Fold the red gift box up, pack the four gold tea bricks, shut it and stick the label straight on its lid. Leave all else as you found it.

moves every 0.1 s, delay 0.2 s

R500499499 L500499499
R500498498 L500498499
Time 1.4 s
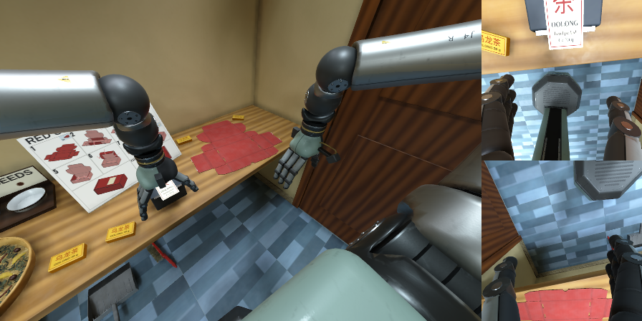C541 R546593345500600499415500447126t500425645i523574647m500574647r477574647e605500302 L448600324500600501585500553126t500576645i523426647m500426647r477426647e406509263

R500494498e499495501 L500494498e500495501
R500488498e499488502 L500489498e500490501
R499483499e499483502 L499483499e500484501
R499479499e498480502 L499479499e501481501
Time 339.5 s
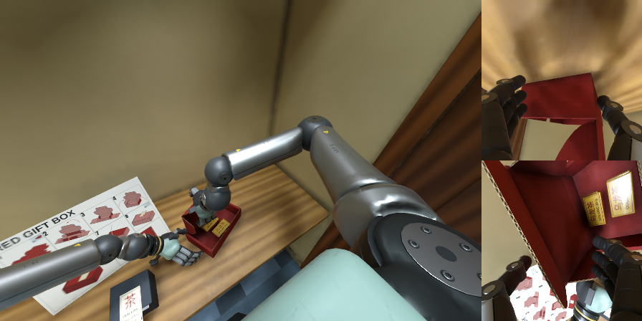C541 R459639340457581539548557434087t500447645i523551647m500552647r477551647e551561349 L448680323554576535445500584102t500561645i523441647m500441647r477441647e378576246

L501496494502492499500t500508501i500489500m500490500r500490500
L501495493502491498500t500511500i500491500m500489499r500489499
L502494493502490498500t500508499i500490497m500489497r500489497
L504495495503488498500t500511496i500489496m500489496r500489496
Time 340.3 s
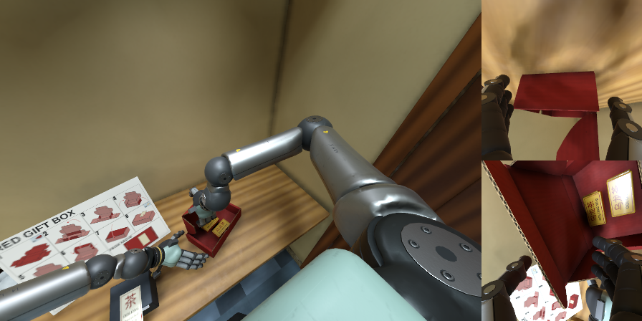C541 R459639340457581539548557434087t500447645i523551647m500552647r477551647e551561349 L450677320545572553424499565126t500581641i523418642m500418642r477418642e374581236

L510500501502491498500
L509502503502493499500
L509504505502495499500m500499499
L507506506501497499500e507506509
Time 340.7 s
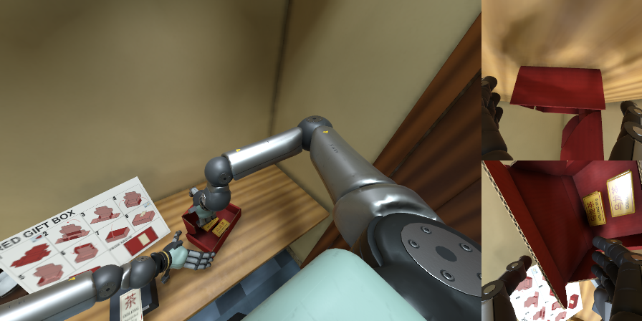C541 R459639340457582539548557434087t500447645i523551647m500552647r477551647e551561349 L454676320539570560416500554126t500592634i523409636m500409636r477409636e375585235

L505506506e507504510
L503505506
L503505504
hold
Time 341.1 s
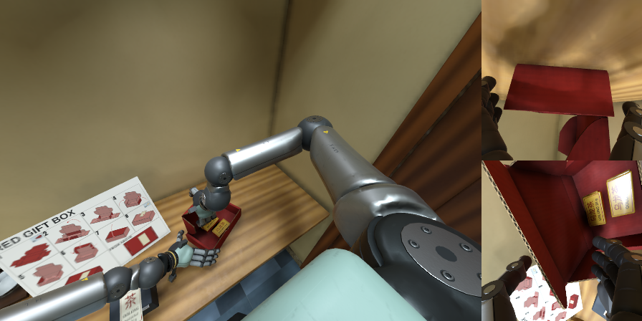C541 R459639340457582539548557434087t500447645i523551647m500552647r477551647e551561349 L457679323537568563413500550126t500593634i523409635m500409635r477409635e378589238

L501500499
hold
hold
Lt500495504i500504503m500503503r500503503
L500500498t500492506i500507505m500507505r500507505
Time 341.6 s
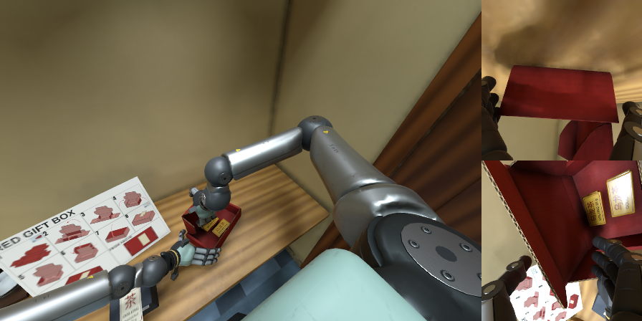C541 R459639340457581539548557434087t500447645i523551647m500552647r477551647e551561349 L457680324537568563413500550126t500593633i523409635m500409635r477409635e379589239

Lt500489507i500510507m500510507r500510507
Lt500488508i500511508m500511508r500511508
L500499499t500487507i500512507m500511507r500512507
Lt500501499i500512505m500499499r500512505
